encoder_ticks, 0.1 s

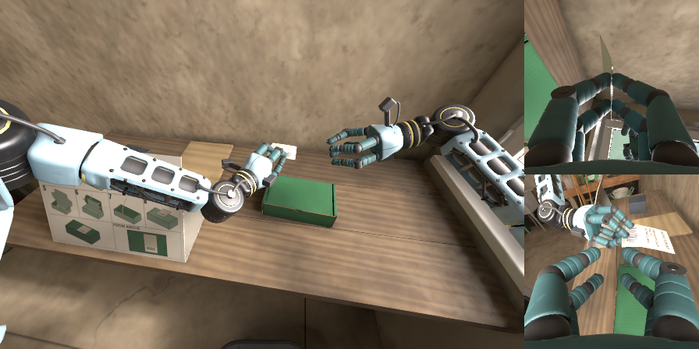R joints 50 58 -36 92 -47 75 -142, 501 -175 274, 4 94 -33, 97 -12 -21, 22, tips 19 -20 131, 19 18 130, -19 19 130, -19 -18 130. L joints 111 25 -127 121 -7 -56 -56, 541 -40 228, 83 -53 -16, 14 -8 99, 0, tips 18 5 130, 19 -6 130, -19 -6 130, -19 6 130. Torso joints 660. Base. Head 0 45. Camera 135 -1 563, 70 0 -71, 0 -100 0
2615,2711,1638,3094,1517,2904,432,22,19,-20,131,19,18,130,-19,19,130,-19,-18,130,3316,2336,606,3421,1964,1409,1411,0,18,5,130,19,-6,130,-19,-6,130,-19,6,130,660,0,0,2048,2048,2561

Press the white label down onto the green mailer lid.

2577,2703,1631,3062,1501,2887,382,13,19,-15,129,19,11,128,-19,11,128,-19,-11,128,3207,2247,605,3396,1903,1270,1426,0,18,-2,126,19,13,119,-19,12,120,-19,-12,120,660,0,0,2048,2049,2561
